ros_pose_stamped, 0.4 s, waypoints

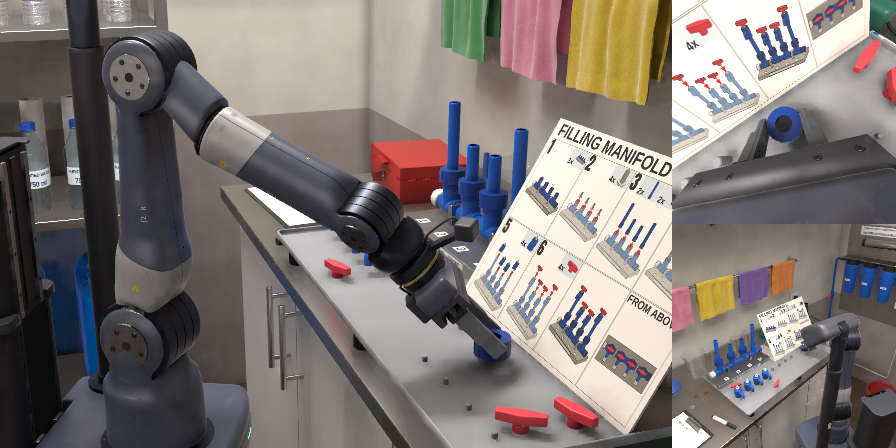R 533 -62 82, 70 6 -71, 8 -100 0, 45. Base. Camera 473 -1126 580, -12 94 -31, 99 13 -1
pose: {position: {x: 0.5332, y: -0.0623, z: 0.0818}, orientation: {x: -0.924, y: -0.039, z: -0.381, w: 0.016}}
gripper: {position: 0.0450}
base: {forward: 0.0000, left: 0.0000, turn_left: 0.000}

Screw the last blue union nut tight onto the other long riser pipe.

pose: {position: {x: 0.5413, y: 0.0430, z: 0.1967}, orientation: {x: -0.921, y: -0.063, z: -0.383, w: 0.026}}
gripper: {position: 0.0356}
